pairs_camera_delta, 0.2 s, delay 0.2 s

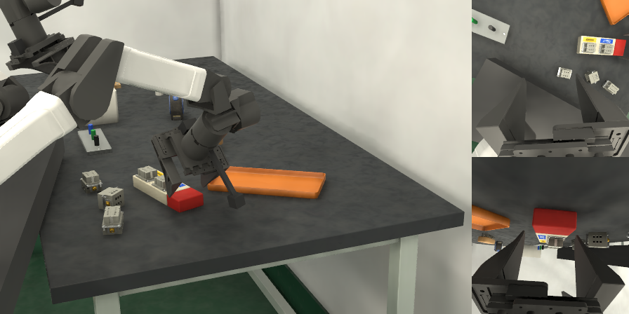R -94 59 1382, -41 44 80, -81 23 -54, 75. L -346 -178 1500, 37 85 38, 69 2 -72, 75. Camera 559, -3 -94 -34

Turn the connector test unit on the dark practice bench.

R: position x=-11 y=+23 z=+16 rotation rx=-0.5 ry=-0.6 rz=+0.6 | L: position x=+0 y=+0 z=+0
